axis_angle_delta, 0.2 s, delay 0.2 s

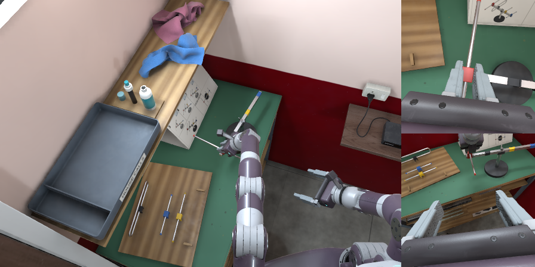R 357 -114 334, 64 51 -57, 67 -73 10, 94. L 665 117 171, 40 42 -82, 72 -69 0, 21. Base. Camera -20 249 1475, 51 -4 -86, -22 -97 -9

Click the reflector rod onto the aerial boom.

right position: -0.1 0.0 0.0
left position: -0.1 0.0 -1.1; rotation: -0.25 0.32 -0.91 0.1; gripper: 0.0
base: 0.0 0.0 0.0
